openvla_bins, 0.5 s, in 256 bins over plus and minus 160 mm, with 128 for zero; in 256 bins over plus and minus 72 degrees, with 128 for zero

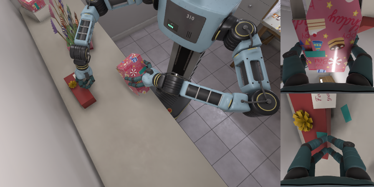R -306 -50 866, -14 61 78, 78 -42 47, 0, tips 19 -6 130, 19 6 130, -19 6 130, -19 -5 130. L -14 -99 743, -63 -30 71, -67 68 -31, 111, tips 19 61 130, 19 -67 130, -19 -66 131, -19 61 131. Base. Camera 1680, -2 -43 -90

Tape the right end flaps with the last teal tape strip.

127 113 95 128 128 128 0 128 128 128 128 128 128 128 128 128 128 128 128 128 128 128 128 128 128 220 128 127 128 128 128 128 128 128 128 128 128 128 128 128 128
